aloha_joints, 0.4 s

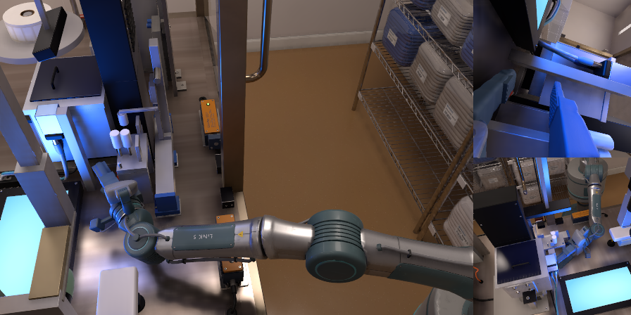R joints 16 75 33 -106 50 -156, 885 -440 91, 45 -89 0, 1 1 100, 62. Torso joints 79. Camera 660 264 848, -10 -67 -73, -99 14 0
[0.286, 1.308, 0.577, -1.858, 0.868, -2.731, 0.69, 0.079]

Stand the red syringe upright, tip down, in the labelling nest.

[0.286, 1.314, 0.575, -1.861, 0.868, -2.726, 0.69, 0.079]
